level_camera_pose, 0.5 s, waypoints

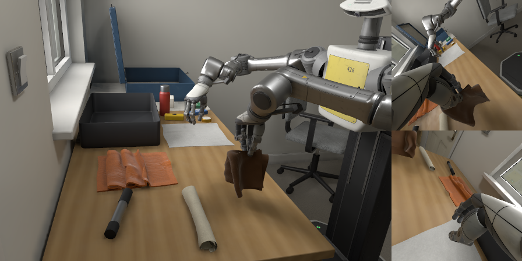R 23 440 1265, 0 100 0, -67 0 -75, 29, tips 15 28 134, 25 73 135, 7 73 135, -11 43 71. L 177 391 860, 0 100 0, 25 0 -97, 0, tips 17 -44 133, 26 -60 135, 7 -60 134, -11 -47 60. Base. Camera 551, 2 36 93, 100 -5 0
R506610566500600500433500425029t500500500i500500500m500500500r500500500 L544598465500600500525500403000t500500500i500500500m500500500r500500500 B500500500

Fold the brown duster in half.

Rt500501499i501500500m500499499r500501500 L548598452501600500524500403000t502479491i498511496m499510495
